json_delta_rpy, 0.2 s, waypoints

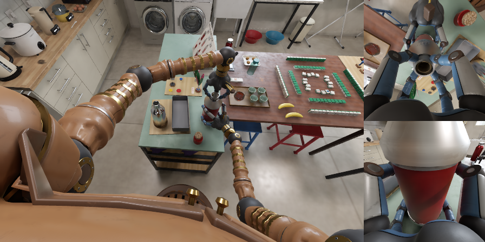R 753 -4 89, 74 66 -15, 39 -60 -70, 145, tips 0 -84 179, 78 4 179, 5 81 179, -81 -4 179. L 751 -6 251, 0 0 -100, -100 -3 0, 48, tips 0 33 178, 36 1 178, 0 -34 179, -34 1 178. Base. Head 16 59. Camera 103 19 980, 48 14 -86, 28 -96 0

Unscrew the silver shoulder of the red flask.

{"right": {"position": {"x": -1.4, "y": 0.1, "z": -0.2}, "rotation": {"roll": 0.2, "pitch": -0.6, "yaw": 0.0}, "grip": 0.67, "thumb": {"thumb_x": 2.0, "thumb_y": 15.9, "thumb_z": 1.0}, "index": {"index_x": -26.0, "index_y": -19.0, "index_z": -3.0}, "middle": {"middle_x": -19.8, "middle_y": -27.0, "middle_z": -3.0}, "ring": {"ring_x": 26.0, "ring_y": 19.0, "ring_z": -3.0}}, "left": {"position": {"x": 0.2, "y": -0.4, "z": 1.0}, "rotation": {"roll": 0.0, "pitch": 0.1, "yaw": 24.6}, "grip": 0.17, "thumb": {"thumb_x": 0.0, "thumb_y": -16.7, "thumb_z": -8.6}, "index": {"index_x": -29.9, "index_y": -2.8, "index_z": -15.0}, "middle": {"middle_x": -0.9, "middle_y": 28.6, "middle_z": -15.1}, "ring": {"ring_x": 28.5, "ring_y": -0.8, "ring_z": -15.1}}, "base": {"forward": -0.1, "left": 0.0, "turn_left": 0.0}}
